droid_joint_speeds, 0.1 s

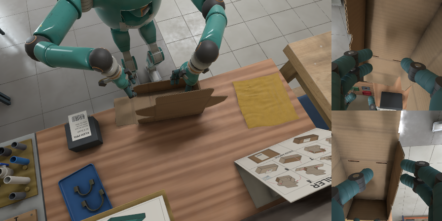R joints 113 68 -55 92 -76 93 56, 566 -161 897, 3 28 -96, -100 6 -1, 38, tips 0 -28 145, 12 27 146, -12 27 146. L joints 124 36 -57 50 -82 98 43, 640 14 907, -8 -33 -94, 100 -4 -7, 40, tips 0 29 145, 12 -28 147, -12 -28 147. Torso joints 301. Base. Camera 975 -185 1646, -33 14 -93, 38 93 1

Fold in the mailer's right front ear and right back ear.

[-0.08, 0.19, 0.05, 0.12, 0.10, 0.08, -0.13, 0.70, 0.000, 0.000, 0.000, 0.000, 0.000, 0.000, 0.000, 0.000, 0.000, 0.00, 0.00, 0.00, 0.00, 0.00, 0.00, 0.00, 0.69, 0.000, 0.000, 0.000, 0.000, 0.000, 0.000, 0.000, 0.000, 0.000, 0.000, 0.000, 0.000, 0.00]
